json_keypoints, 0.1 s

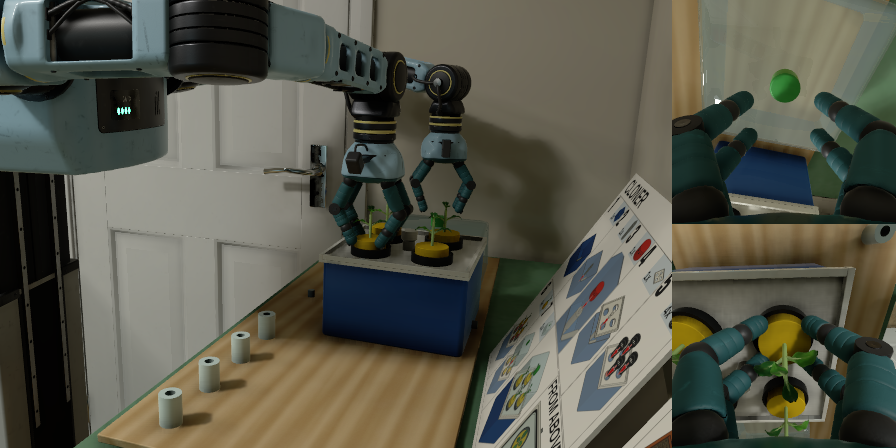R 468 10 1011, 0 0 -100, -98 20 0, 26, tips 19 -20 130, 19 22 131, -19 22 131, -19 -21 131. L 566 309 1006, 0 -1 -100, 100 9 0, 49, tips 18 32 131, 19 -33 131, -19 -33 131, -19 33 131. Base. Camera 554 -832 1219, -16 96 -22, 99 17 3
{"right": {"points": [467.5, 10.0, 1130.6, 490.2, 5.4, 1010.6, 445.1, 14.4, 1010.6], "thumb": [19.1, -20.4, 130.3], "index": [18.6, 21.8, 130.5], "middle": [-18.6, 21.7, 130.6], "ring": [-18.6, -21.1, 130.9]}, "left": {"points": [566.1, 310.1, 1126.2, 600.6, 312.5, 1006.3, 532.1, 306.5, 1006.1], "thumb": [18.3, 32.4, 131.3], "index": [18.6, -32.5, 131.0], "middle": [-18.6, -32.6, 131.4], "ring": [-18.6, 32.7, 131.3]}, "base": [0.0, 0.0, 0.000]}

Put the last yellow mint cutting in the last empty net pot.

{"right": {"points": [467.6, 10.4, 1131.0, 483.1, 7.1, 1011.1, 452.3, 13.2, 1011.0], "thumb": [19.1, -15.4, 128.3], "index": [18.6, 12.8, 127.5], "middle": [-18.6, 12.7, 127.6], "ring": [-18.6, -11.1, 127.9]}, "left": {"points": [566.2, 310.2, 1119.2, 597.8, 312.4, 999.3, 535.4, 306.9, 999.1], "thumb": [18.3, 27.4, 131.3], "index": [18.6, -27.5, 131.0], "middle": [-18.6, -27.6, 131.4], "ring": [-18.6, 27.7, 131.3]}, "base": [0.0, -0.1, 0.000]}
